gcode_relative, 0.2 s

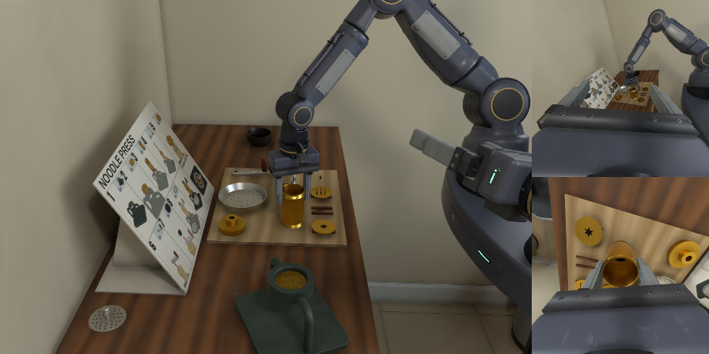R 499 -247 85, 0 0 -100, 99 16 0, 58. L 391 256 458, 27 -96 -7, -92 -24 -31, 110. Base. Camera 690 776 731, -11 -86 -50, -99 12 0

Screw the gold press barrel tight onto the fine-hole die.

T1 G91 G1 X1.2 Y1.2 Z20.3 A-0.4 B-0.5 C0.5 S46.4
